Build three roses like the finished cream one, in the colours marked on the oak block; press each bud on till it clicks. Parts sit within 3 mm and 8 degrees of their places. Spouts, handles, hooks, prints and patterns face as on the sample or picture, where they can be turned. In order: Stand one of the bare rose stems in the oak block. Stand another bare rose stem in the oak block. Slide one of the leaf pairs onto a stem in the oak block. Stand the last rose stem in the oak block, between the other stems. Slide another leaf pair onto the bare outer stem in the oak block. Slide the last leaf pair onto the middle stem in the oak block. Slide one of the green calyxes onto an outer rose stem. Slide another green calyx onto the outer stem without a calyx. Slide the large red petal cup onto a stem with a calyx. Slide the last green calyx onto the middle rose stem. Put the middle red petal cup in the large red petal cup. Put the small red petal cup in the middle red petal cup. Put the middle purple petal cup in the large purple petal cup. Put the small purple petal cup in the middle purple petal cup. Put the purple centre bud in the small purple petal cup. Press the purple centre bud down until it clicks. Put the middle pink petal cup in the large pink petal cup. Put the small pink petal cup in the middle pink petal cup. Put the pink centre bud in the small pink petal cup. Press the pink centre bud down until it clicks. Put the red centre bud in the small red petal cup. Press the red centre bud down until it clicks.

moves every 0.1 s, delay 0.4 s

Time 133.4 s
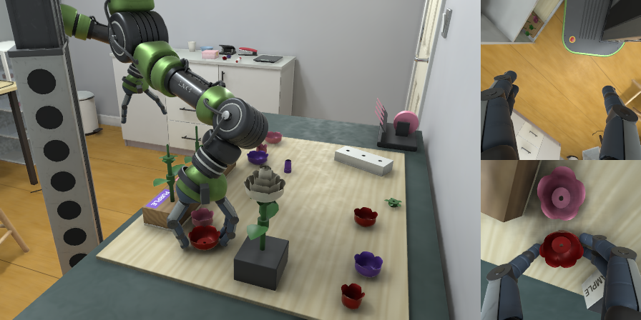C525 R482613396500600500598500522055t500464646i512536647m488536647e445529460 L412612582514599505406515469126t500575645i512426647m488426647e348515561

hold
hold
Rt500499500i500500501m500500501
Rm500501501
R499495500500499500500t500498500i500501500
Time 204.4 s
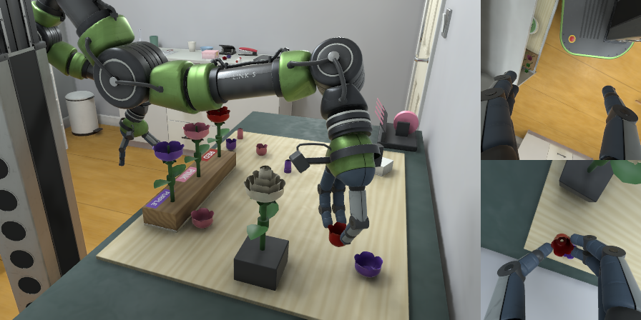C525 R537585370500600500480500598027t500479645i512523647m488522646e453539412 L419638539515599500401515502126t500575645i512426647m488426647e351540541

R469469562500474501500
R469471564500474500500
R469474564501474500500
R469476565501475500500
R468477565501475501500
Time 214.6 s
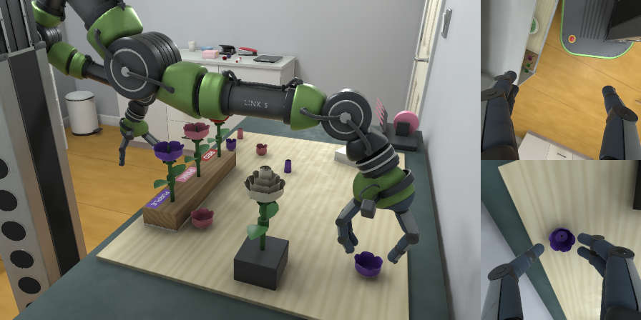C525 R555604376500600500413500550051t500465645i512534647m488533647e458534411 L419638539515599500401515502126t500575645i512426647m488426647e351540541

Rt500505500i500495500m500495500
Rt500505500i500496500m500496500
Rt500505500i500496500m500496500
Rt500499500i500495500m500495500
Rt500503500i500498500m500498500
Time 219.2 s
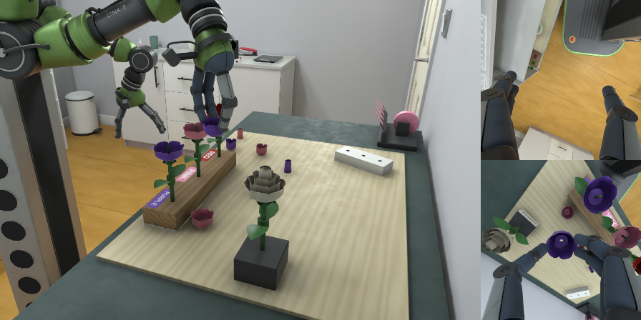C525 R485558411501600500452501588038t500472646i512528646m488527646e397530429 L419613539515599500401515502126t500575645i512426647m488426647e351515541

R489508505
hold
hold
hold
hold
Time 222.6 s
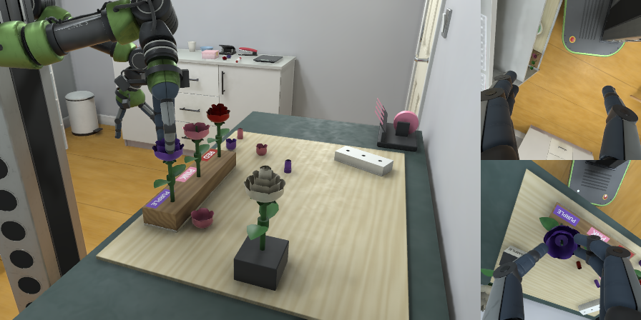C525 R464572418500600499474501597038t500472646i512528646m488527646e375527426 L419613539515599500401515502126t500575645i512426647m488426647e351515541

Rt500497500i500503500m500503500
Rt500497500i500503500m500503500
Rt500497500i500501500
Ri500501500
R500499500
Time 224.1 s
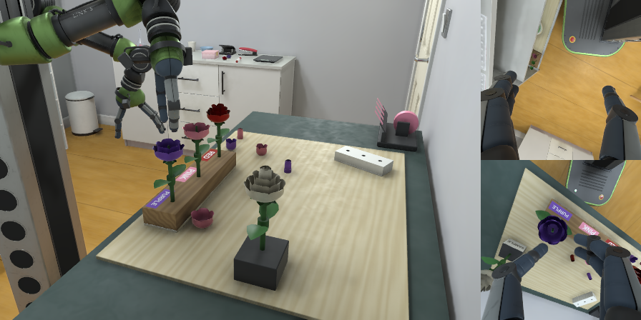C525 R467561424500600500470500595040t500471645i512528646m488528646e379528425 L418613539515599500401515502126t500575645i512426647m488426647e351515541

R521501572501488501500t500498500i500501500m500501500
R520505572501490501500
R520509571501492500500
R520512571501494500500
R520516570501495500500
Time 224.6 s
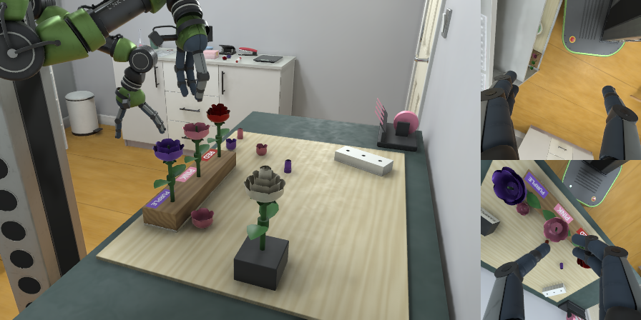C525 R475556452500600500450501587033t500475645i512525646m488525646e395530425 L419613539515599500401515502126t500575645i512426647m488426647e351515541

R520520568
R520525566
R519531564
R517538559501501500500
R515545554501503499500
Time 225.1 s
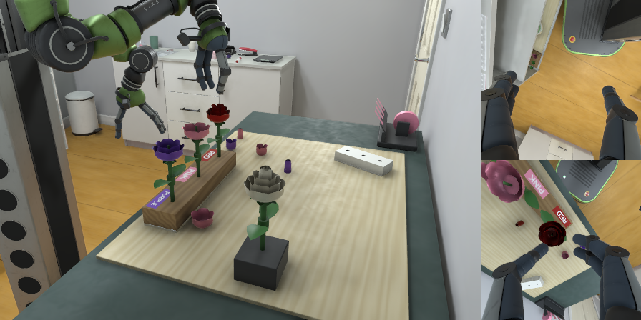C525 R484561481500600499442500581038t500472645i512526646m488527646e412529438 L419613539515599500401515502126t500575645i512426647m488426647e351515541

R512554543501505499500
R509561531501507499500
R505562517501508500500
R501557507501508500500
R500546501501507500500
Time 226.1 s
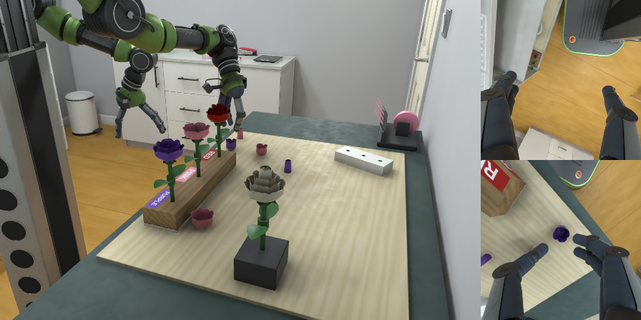C525 R494598513499600500451500587038t500472645i512526646m488527646e432518465 L419613539515599500401515502126t500575645i512426647m488426647e351515541

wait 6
R499499498
hold
hold
hold
R499503499
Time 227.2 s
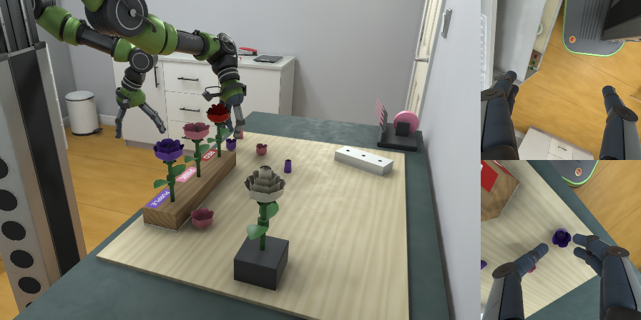C525 R494602513500600500452500588038t500472645i512526646m488527646e433517466 L419613539515599500401515502126t500575645i512426647m488426647e351515541

R499506499
R499512499
R499515498
R499515498
R499511499t500503500i500497500m500497500
R499507499t500504500i500496500m500496500
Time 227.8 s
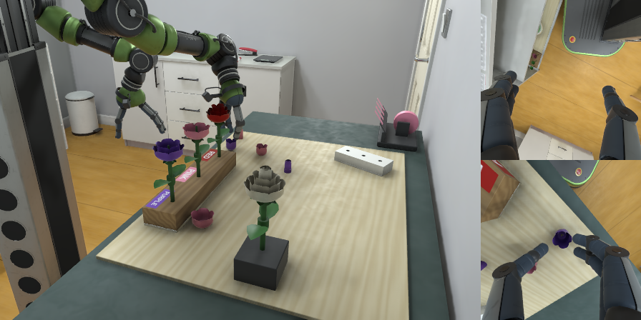C525 R494603512500600500452500588038t500472645i512526646m488527646e433517466 L419613539515599500401515502126t500575645i512426647m488426647e351515541

Rt500504500i500496500m500496500
Rt500504500i500496500m500496500
Rt500504500i500496500m500496500
Rt500504500i500496500m500496500
Rt500499500i500501500m500496500
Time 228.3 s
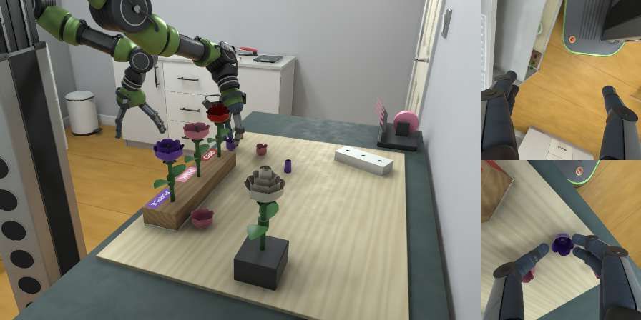C525 R494608512500600500452500588033t500474645i512524646m488525646e435515468 L419613539515599500401515502126t500575645i512426647m488426647e351515541

Rt500502499i500499499m500499499
R499500499t500504499i500497499m500498499
R499496499i500498500m500499500
R499488499t500503499m500499500
R499476499
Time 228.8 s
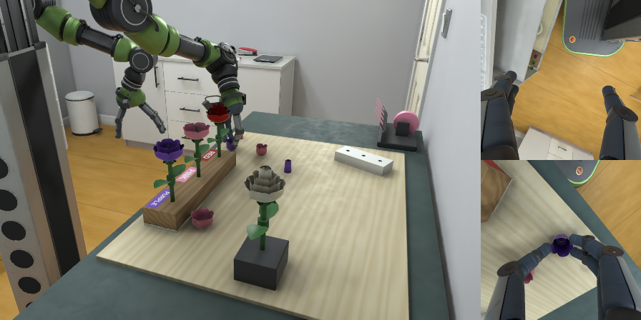C525 R494609512500600500452500588027t500477646i512521647m488521647e435515468 L419613539515599500401515502126t500575645i512426647m488426647e351515541

R499463499i500497499m500497499
R498451496t500502500
R497440492
R495433485t500503499i500497499m500497499
R493431477500499501500t500504499
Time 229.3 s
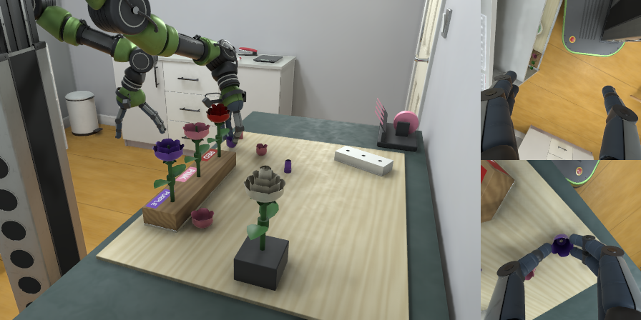C525 R494606512500600500452500588026t500478645i512521647m488522647e434516467 L419613539515599500401515502126t500575645i512426647m488426647e351515541

R490434468500496501500
R487439459499491501500
R485446450499486500500
R483453443499484500500
R481460438500483500500
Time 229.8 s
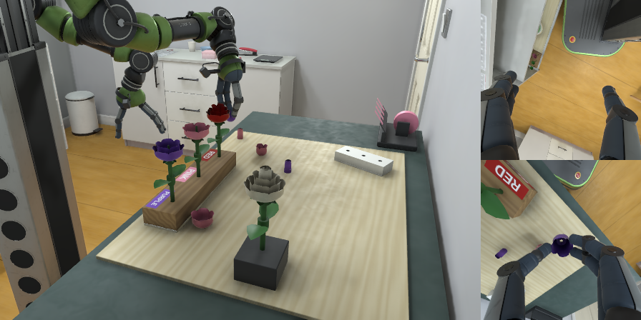C525 R493582509501600501452500588026t500478645i512521646m488521646e427522459 L419613539515599500401515502126t500575645i512426647m488426647e351515541

R480467434499483500500 L499499499
R480473431499482500500
R479479430499482500500
R479484429499482500500
R478489429499483500500
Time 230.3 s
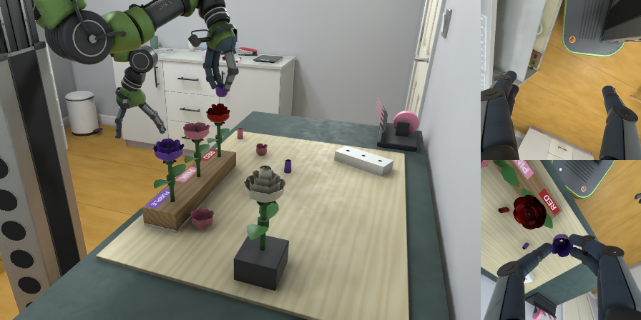C525 R487561489500600501438499578026t500478645i512521646m488521646e417528444 L419613539515599500401515502126t500575645i512426647m488426647e351515541

R479493428499485500500
R478497428500489500500
R479502429
R479506430
R481510436499499499500
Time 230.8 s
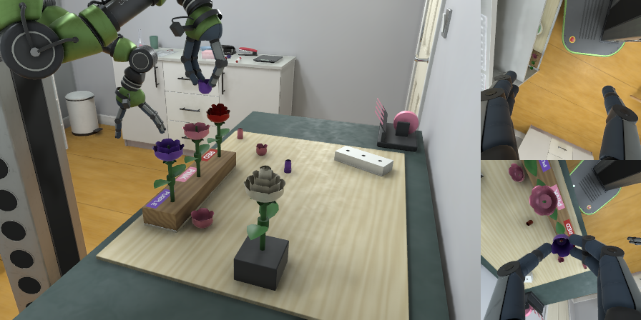C525 R479552461500600501420499560026t500478645i512521646m488521646e399530427 L419613539515599500401515502126t500575645i512426647m488426647e351515541

R483514444
R487517457
R491517471
R495514484
hold
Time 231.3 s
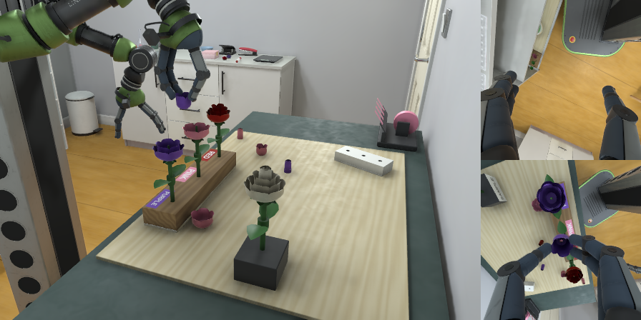C525 R470553432499600501415499552026t500478645i512521646m488521646e377527423 L418612539515599500401515502126t500575645i512426647m488426647e351515541

R499504497
hold
hold
hold
hold
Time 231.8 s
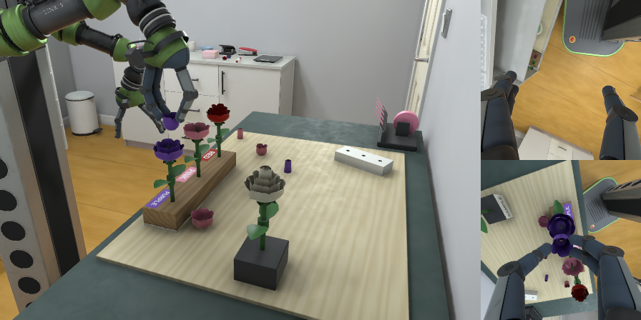C525 R466559420500600500414500552026t500478645i512521646m488521646e368524429 L418612539515599500401515502126t500575645i512426647m488426647e351515541

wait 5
R501500501
hold
hold
hold
hold
R499503498
R498507497
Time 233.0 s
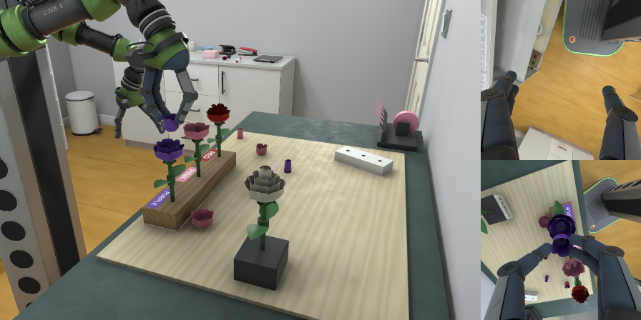C525 R466559420500600500414500552026t500478645i512521646m488521646e368524429 L418612539515599500401515502126t500575645i512426647m488426647e351515541

R496512494
R494515493
R495515494
R497512497
R499510499
R500510499
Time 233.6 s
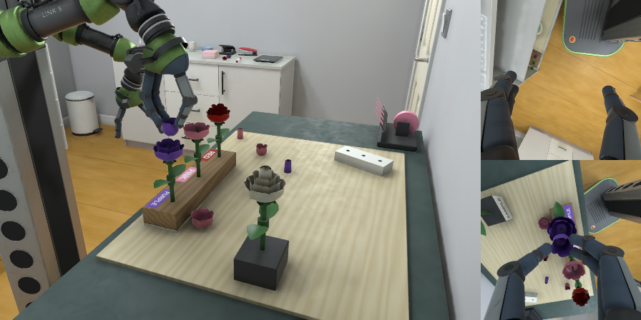C525 R466562419500600500414500552026t500478645i512521646m488521646e367524429 L418612539515599500401515502126t500575645i512426647m488426647e351515541

R500510499
R500510499
hold
hold
R499501500
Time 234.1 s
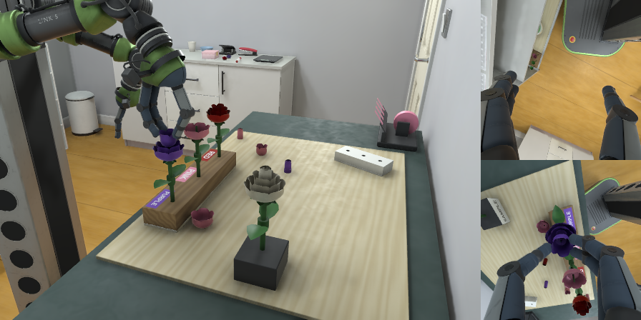C525 R465567418500600500414500552026t500478645i512521646m488521646e364523430 L418612539515599500401515502126t500575645i512426647m488426647e351515541

hold
hold
hold
Rt500502500i500498500m500498500
Rt500501500i500499500m500499500
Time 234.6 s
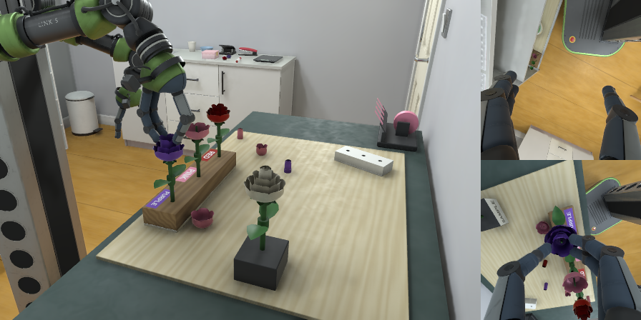C525 R464569418500600500414500552026t500478645i512521646m488521646e364523430 L418612539515599500401515502126t500575645i512426647m488426647e351515541

Rt500499500i500502500m500502500
Rt500497500i500503500m500503500
hold
Ri500502500
Rt500499500i500502500m500501500
Rt500499500m500501500
R500497500
R500491500
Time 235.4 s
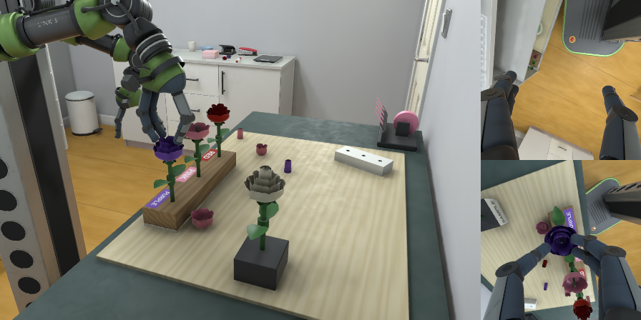C525 R464569418500600500414500552031t500475645i512523647m488524647e364523430 L418612539515599500401515502126t500575645i512426647m488426647e351515541

R504482503t500501500i500499500m500499500
R511475509t500505499i500497499m500496499
R523476519t500503500i500497500m500497500
R537486531t500502500i500498500
R547498540t500503499i500497499m500497499
R553509545t500501500i500499500m500499500
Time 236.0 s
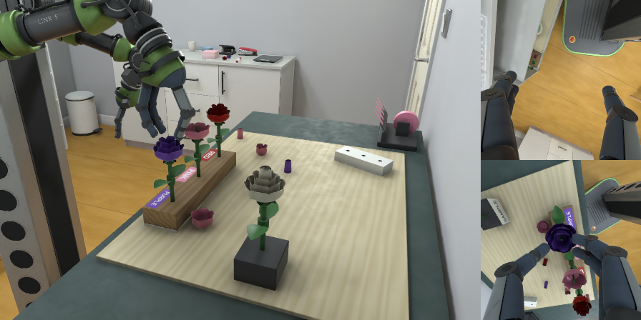C525 R465566418500600500414500552033t500475645i512525647m488524647e364523430 L418612539515599500401515502126t500575645i512426647m488426647e351515541

R554517546t500503499i500498499m500498499
R554522546t500500501i500499501m500499501
R552525545500499500500t500501500i500499500m500499500
R551528545501498500500t500503500i500498500m500498500
R550530544501497500500t500500501i500499500m500500501
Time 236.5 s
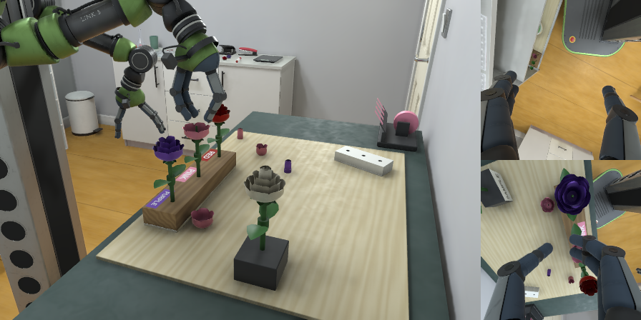C525 R481563431500600500414500552025t500479645i512521646m488521646e382528426 L419612539515599500401515502126t500575645i512426647m488426647e351515541

R550532543501497499500t500499500m500500501
R549533542500497499500t500498500
R548535542t500499500
R547537541500498499500m500500499
R546538540501498499500
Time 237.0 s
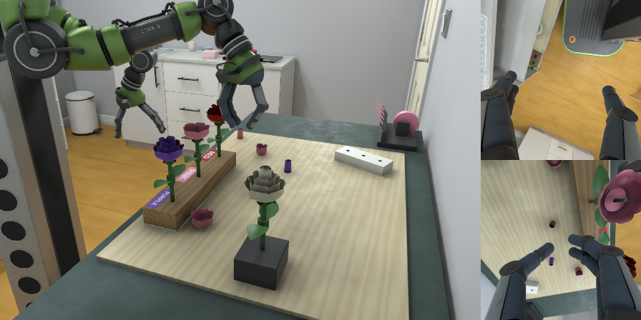C525 R503574450499600500413499550022t500480645i512520646m488520647e405530430 L419612539515599500401515502126t500575645i512426647m488426647e351515541

R541538536501497499500
R535536530
R526532522
R516525514500499499500
R508517507
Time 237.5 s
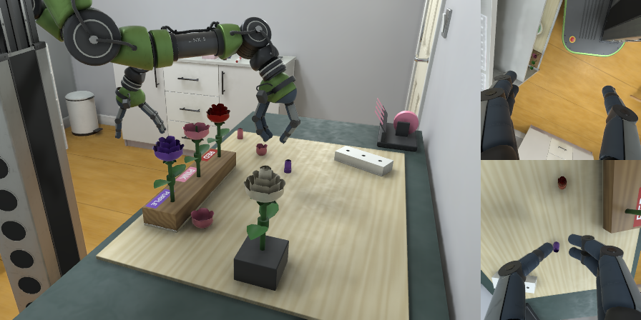C525 R523589466499600500412500547024t500479645i512520646m488520646e427526440 L419613539515599500401515502126t500575645i512426647m488426647e351515541

R503509503
hold
hold
hold
hold
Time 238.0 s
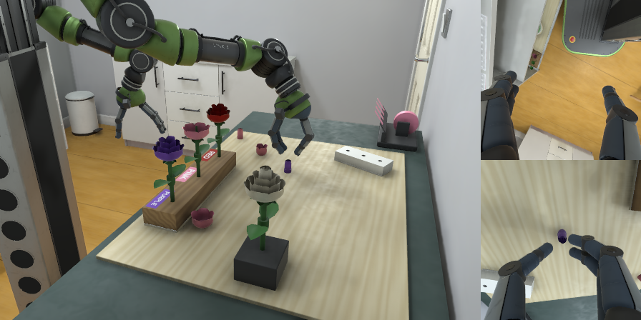C525 R532601474500600500411500545024t500479645i512520646m488520646e441519447 L419613539515599500401515502126t500575645i512426647m488426647e351515541

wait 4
R497499499
hold
hold
hold
R499502499
R499506499
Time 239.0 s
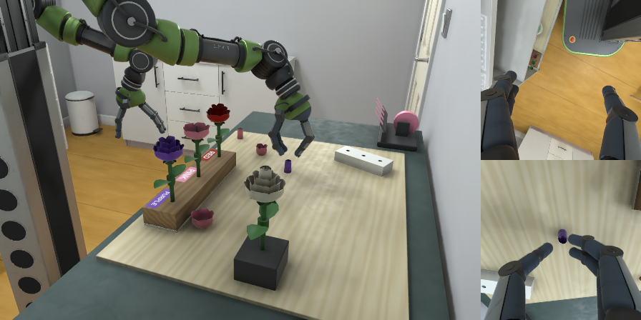C525 R532601474500600500411500545024t500479645i512520646m488520646e442519448 L419613539515599500401515502126t500575645i512426647m488426647e351515541

R498511499
R498515499501499500500
R498515500
R498512499t500504500i500497500m500497500
R499507499500500500500t500505500i500496500m500496500
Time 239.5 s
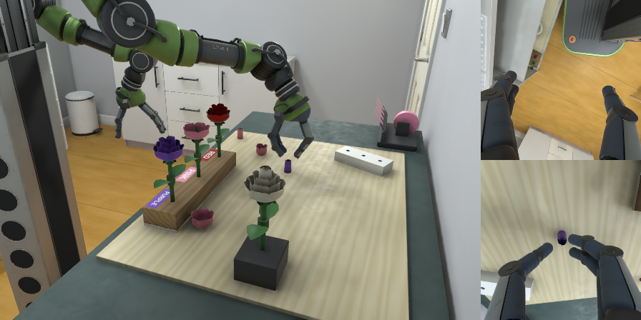C525 R532602474500600500411500545024t500479645i512520646m488520646e442519448 L419613539515599500401515502126t500575645i512426647m488426647e351515541

R499503499t500505500i500496500
R499501500t500505500i500496500m500496500
R499500500t500505500i500496500m500496500
Rt500505500i500496500m500496500
Rt500499500i500496500m500501500
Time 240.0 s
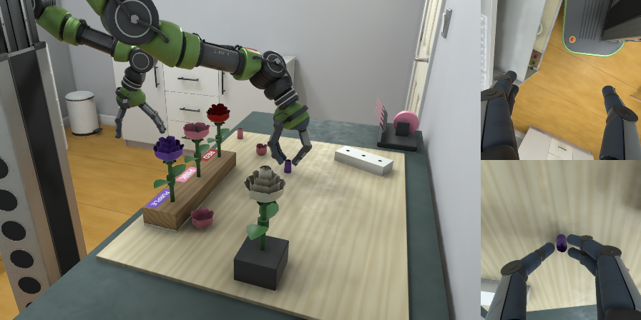C525 R532608474500600500411500545017t500483646i512517646m488517646e444518448 L419613539515599500401515502126t500575645i512426647m488426647e351515541

Ri500495500
Rt500505498i500499499m500497499
R499496499t500507498m500496499
R499490499
R497481497t500504499i500498499
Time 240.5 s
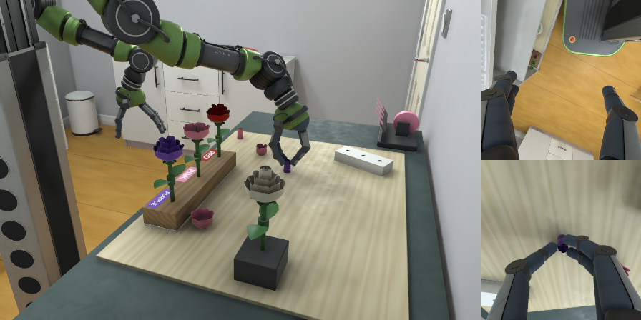C525 R532608474500600500411500545012t500485646i512512647m488516647e444518449 L419613539515599500401515502126t500575645i512426647m488426647e351515541

R492470494
R484461487
R475453479
R465451471500502500500
R459451466500504500500
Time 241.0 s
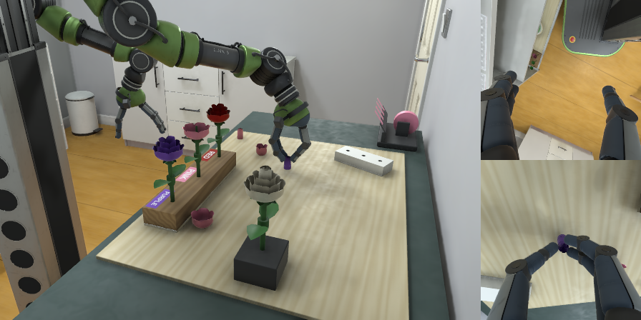C525 R532604474500600500411500545010t500487646i512513646m488516647e443519448 L419613539515599500401515502126t500575645i512426647m488426647e351515541

R455454462500508501500
R453457460500513501500
R451460459500516501500
R450463458500517501500
R449465457500518501500
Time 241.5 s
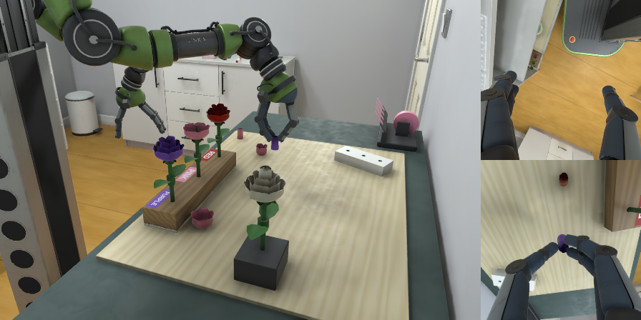C525 R520586464501600500412500547010t500487646i512513646m488516647e427526440 L419613539515599500401515502126t500575645i512426647m488426647e351515541

R448467456499518501500
R448469456499517500500
R447471455499516500500
R447473455500512501500
R447476455
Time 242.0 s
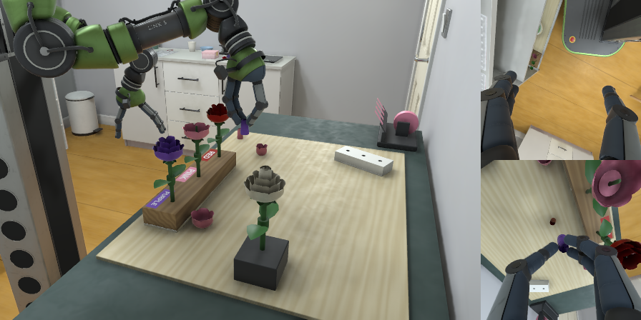C525 R500570448500600501424499565010t500487646i512513646m488516647e409530431 L419613539515599500401515502126t500575645i512426647m488426647e351515541

R450481457499504501500
R455488461
R464495470
R475502479
R485506488
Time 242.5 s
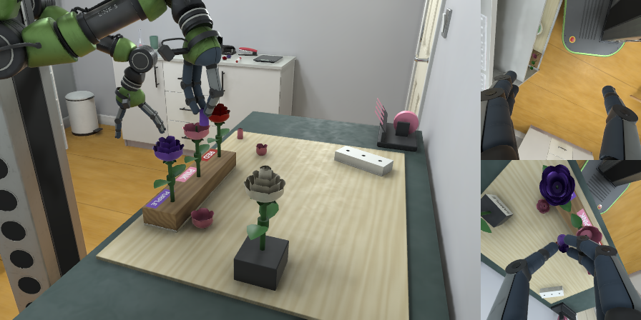C525 R479559429500600501437499577010t500487646i512513646m488516647e390530426 L419612539515599500401515502126t500575645i512426647m488426647e351515541

hold
hold
hold
hold
hold
